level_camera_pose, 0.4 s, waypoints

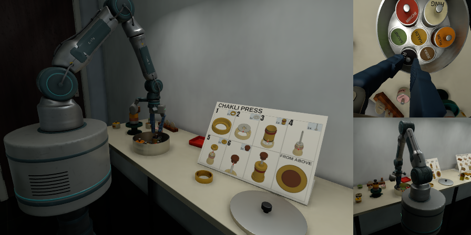R -121 341 1024, 0 100 0, -99 0 12, 20. Base. Camera 420, 0 25 97, 100 -1 0
R470585506500600500401500512020 B500500500

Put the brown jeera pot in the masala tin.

R465573521500600500401500512029
